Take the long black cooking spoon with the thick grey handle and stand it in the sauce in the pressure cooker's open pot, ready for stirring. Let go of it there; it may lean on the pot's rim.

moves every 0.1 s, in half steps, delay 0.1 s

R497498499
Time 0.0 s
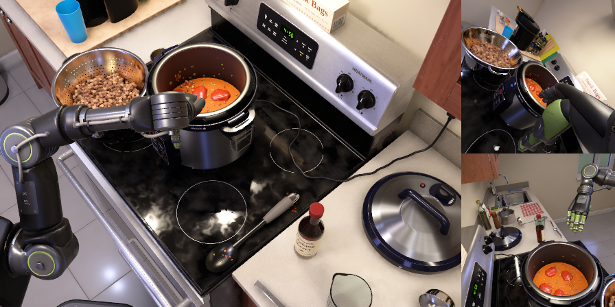C556 R466716417500600500508500600083t516498613i525600610m507602614r489602610l471598591e395692388

R506506493504504500500t500506500i500495502m500494500r500494501l501496502
R519516484511512500500t500512500i500490503m500488500r500489501l501492504
R537530473518520502500t500511500i500490503m500488500r500489501
R550542463522528502500t500511500i500490502m500488500r500488500l500493503
R556552457526532501500i500493501m500498500r500496500l500495502e519498499
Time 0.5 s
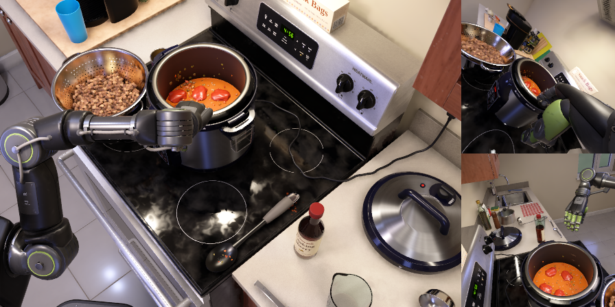C556 R472721413499600509518491598065t516509614i525591612m507590614r489590611l472590595e396692387

R554554457525534499500t500509500m500498500r500496500l500495502e520500501
R553554460525536499500t500499500i500501500m500497500r500498500l500501500e523500499
R550554463524536501500t500503500i500500501m500495500r500497500l500498501e525500497
R547554467523536499500l500497501e525502499
R546556469522538500500i500498501e526504501
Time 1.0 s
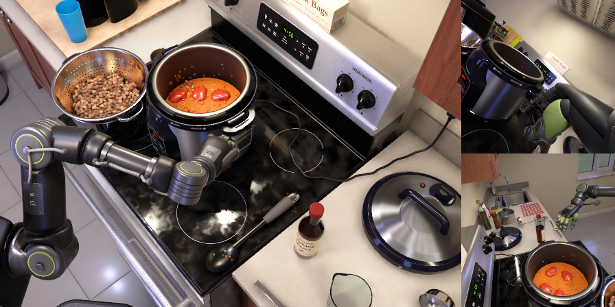C556 R486735404505595530546471584053t516516614i525586613m506584614r489584611l472586596e401691387

R545556472520538501500i500500501m500499500e527504502
R544556474519540504500i500498500e527506502
R541554478516540502500t500508499i500497501m500498500e526508505
R537552479517540504500t501520495i499492500m500494499e522510507
R536550482515540505500t500499500i500499500m500500499e521512509
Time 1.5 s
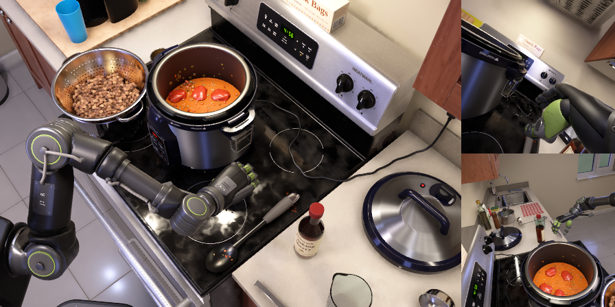C556 R498749397515589543572460557045t516521613i525584614m506582614r489583611l472583597e408693387

R535548484513540506500i500501500m500502500e518516512
R534544487512540508500
R532544488510542509500
R528544489509542512500
R527540492507542512500
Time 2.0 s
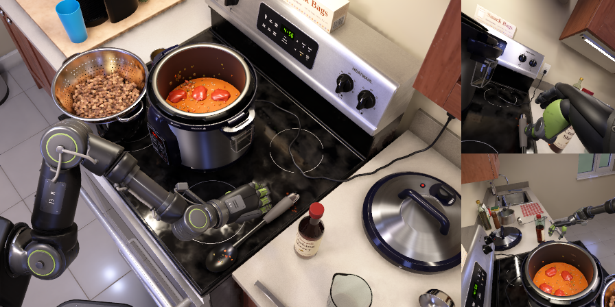C556 R507761393525586545589462523047t516519613i525582614m506583614r489583611l472583597e412696390

R526536494507540512500
R526536494508540514500
R524534495506540515500
R522532496504540516500
R519530499502540516500
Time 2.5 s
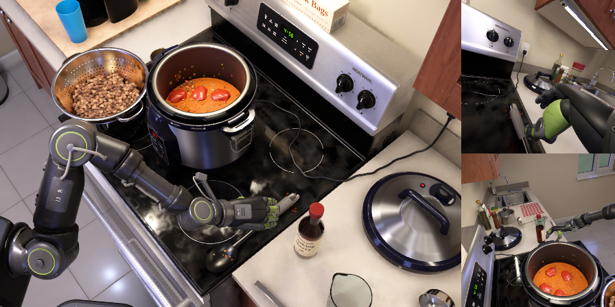C556 R515771391529587540596473488048t516518613i525582614m506583614r489583611l472583597e414699393

R517528500502540516500
R517526500500540517500
R515526501498538518500
R512522504498538518500
R508520505496538519500
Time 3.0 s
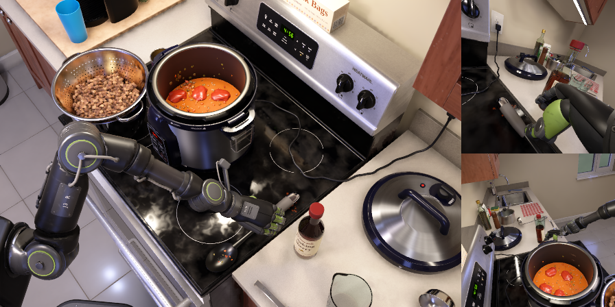C556 R519779391528591531589488455048t516518613i525582614m506583614r489583611l472583597e419697388

R505516507493538520500e545498466
R504516509489536521500
R501514513488532520500
R496510512488528518500
R495504508491522514500
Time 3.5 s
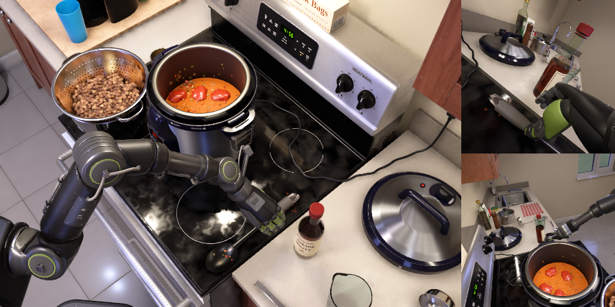C556 R521784393520597517572498430048t516518613i525582614m506583614r489583611l472583597e429697380

R494502507492516512500
R494500502
R496500501497502503500
hold
R497498499500500500500
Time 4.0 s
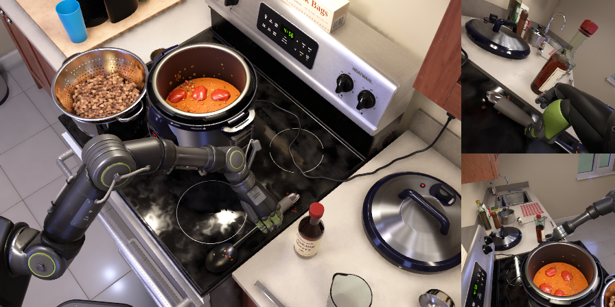C556 R520784395514599510565499424048t516518613i525582614m506583614r489583611l472583597e433700381

hold
hold
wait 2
R497496499
R496496500
hold
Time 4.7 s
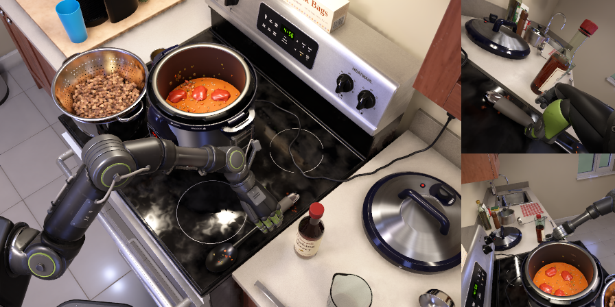C556 R520784394514599510565499424048t516518613i525582614m506583614r489583611l472583597e433700381

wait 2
Rt500501500r500498500l500498500
R498504501t500506499i500497500m500499500
R498508501t500501500i500498500m500498500
R498510501t500505499i500498500
R497510499t500498500i500501500
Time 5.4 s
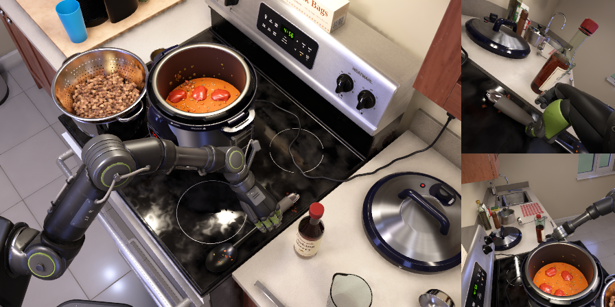C556 R519785395514599510565499424043t516521613i525580614m506582614r489582611l472581597e433701381

R497510499e510504494
R497510499e511504489
R498510501e512504491
R496510501e509504495
R496508501
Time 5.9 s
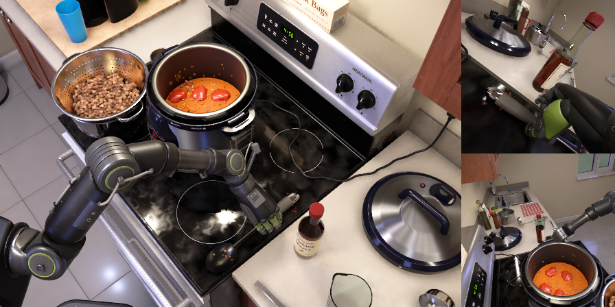C556 R519788395514599510565499424045t516520613i525581614m506581614r489581611l472581597e435702380

R496510501500498500500
R498510501
R498510501
R497510499
R497510499
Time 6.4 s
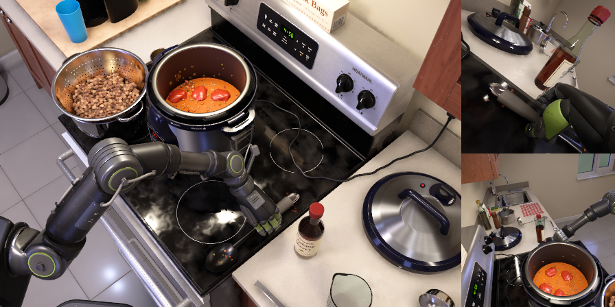C556 R519791395513599510565499424045t516520613i525581614m506581614r489581611l472581597e436703380

R497510499
R498510501
R497510499
R497510499
R497498499
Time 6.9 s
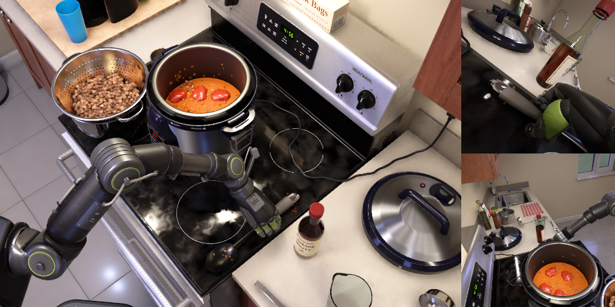C556 R519794395514599510565499424045t516520613i525581614m506581614r489581611l472581597e437704381

hold
hold
hold
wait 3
R498500501t500502500m500498500r500497500l500505499
Rt500504500i500497500m500495500r500495500l500503500
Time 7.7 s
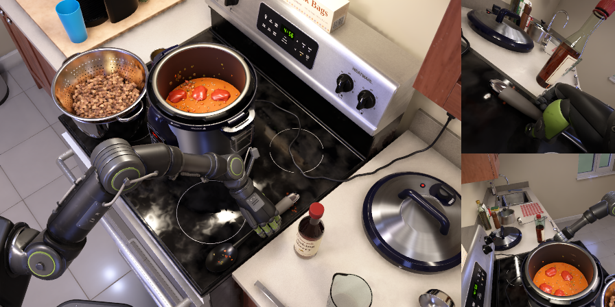C556 R519794395514599510565499424045t516520613i525581614m506580614r489581611l472581597e437704381

Rr500495500
Rt500504500m500495500r500495500l501498501
Rt500503500m500495500r500495500l501496501
R497500499t500503500m500495500r500495500l500496501
Rt500503500i500504500m500495500r500495500l500497501
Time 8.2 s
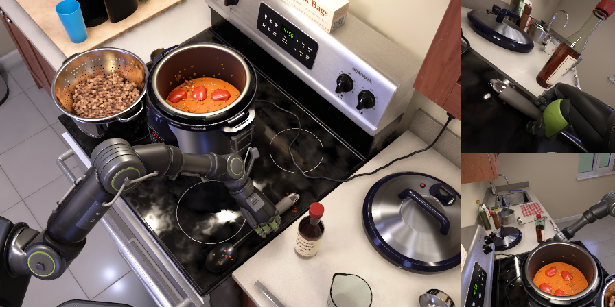C556 R519794395514599510565499424035t516525613i525578614m507574614r489574611l472582597e437704381

Rm500495500r500494500l500497501
Rt500503500m500495500r500494500
Rt500503500m500495500r500494500l500496501
Rt500503500m500495500r500494500l500495501
R498500501502500499500t500503500m500495500r500494500l500495501
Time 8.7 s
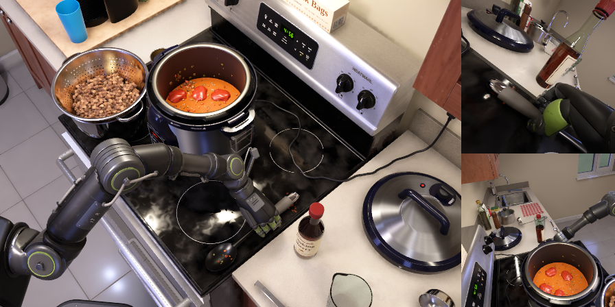C556 R519794395514599510565499424029t516529613i525582614m507567614r489566612l472577599e437704381

Rt500503500m500495500r500494500l500495501
Rt500499500m500499500r500498500l500495500
R498502501t501514495i500493500m500497498r500506500
Rt503528488i499485500m499494497
R500500500t505535482i499481498m499490496r500506500
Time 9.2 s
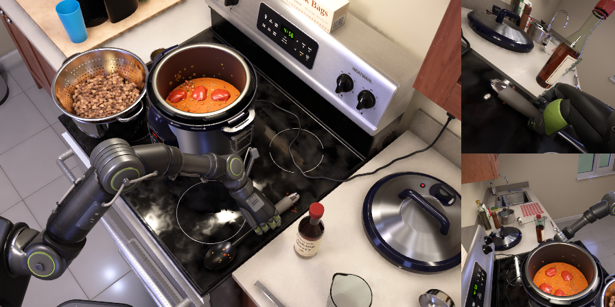C556 R519794395514598511566499425022t517533612i525578614m507565614r489563611l472569599e437704381

R500488496t503527486m499487495r500502499
R502472493t503526487i499485498m500481493r500498500l500497501
R501450491t503523489i499488498
R499434492t502517494i500493499m499483494
R500422489t502520491
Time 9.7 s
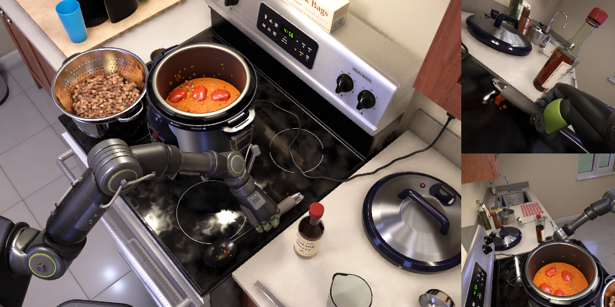C556 R520788394514598511565499424015t516537611i524570614m508566615r489566612l472567600e436701379

R501422487t504525488i500493499m498483493e484470474
R501446491t505530485i499492499
R499478496t505531484i499491499m499483493
hold
Rt505529484i500489498m499482492
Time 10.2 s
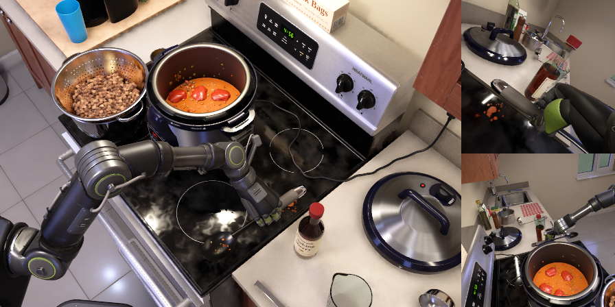C556 R520775392514598511566499424015t516537612i524571614m506566615r489565612l472566600e433695373

hold
R498484505502502499500
R498460516505506496500t504527486i499487498m499480492
R498432527510508492500
R496410534515510490500
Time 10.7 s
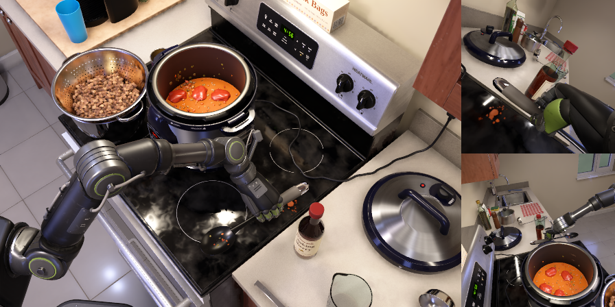C556 R520770394516598513563500423014t516538611i524572614m504566616r489565612l472566600e432695373

R496398538520512490500e481482490
R496392540520512490500e481486495
R496392540519512488500e483488496
R494394539521510488500e485490495
R494392539523510487500m504481491e486490497
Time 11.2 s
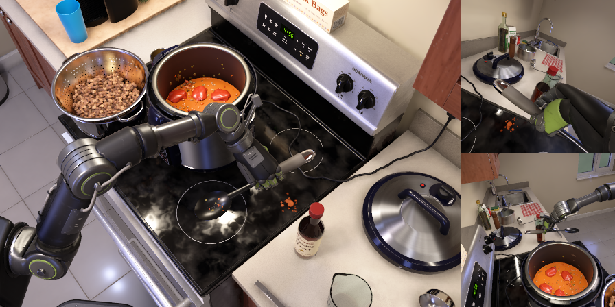C556 R520745404527593526556507417013t516538611i524572614m502565615r488564612l472566600e427690371

R491392538523510487500e489492498
R489392539525510486500t503526487e490494502
R487396539525508486500t501527485i499489498m495481491l500499500e491498504
R487396537526508484500e492500507
R485394538525508482500
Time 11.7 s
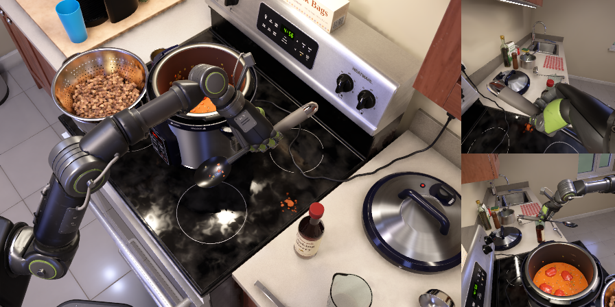C556 R519718415540582542550519416014t516537612i524570614m505565615r489565612l472567600e424688371

R484396541527508481500
R483396543529508480500t504528487i499484497m503479491r500494498l500498500e506506510
R481404546530510478500e509510512
R480408548531510475500e506514521
R480422553528510474500t503530485r500499500l499498500e502518532
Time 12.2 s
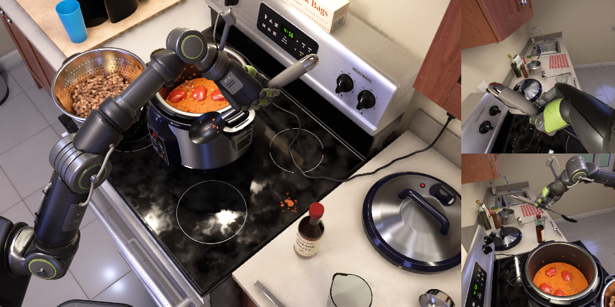C556 R515692426557561555548530418012t517538612i524570614m506562615r489561610l472566600e423689374

R478436560526512473500e501524540
R480462570523514472500t503532483i500487497m499482491
R483492577520516469500
R486518579512516470500
R485536566505514474500
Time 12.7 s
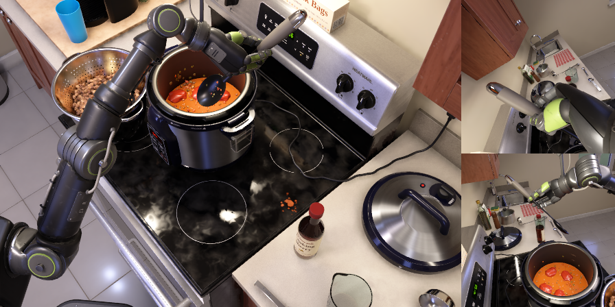C556 R512682443575533557546535418012t516537613i525568613m506562615r489561611l472566600e423696385

R487540550502510482500
R488532535499506487500
R491520521499504492500
hold
R497500499502500499500
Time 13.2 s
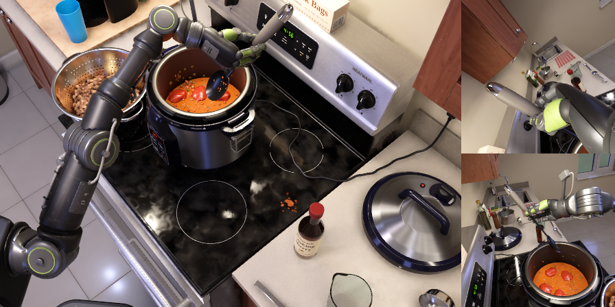C556 R510690454583523551544530415011t515537613i525568613m506562615r489561611l472566600e421704394

hold
Rt506531483i499488498r500499500l500499500
R494504500
R484536519503506497500
R474570538508510493500r500498500l500497500
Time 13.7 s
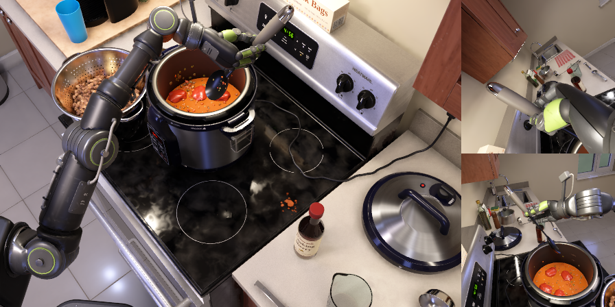C556 R510691454583522551544530416011t516537613i525569614m506562615r489561611l472566600e421704394

R469586542509512495500
R468580534508508499500
R470566518503504503500m499482491r500501500l499497500
R471554509498498505500i498487497r500503500
R472546506495498508500r500499500
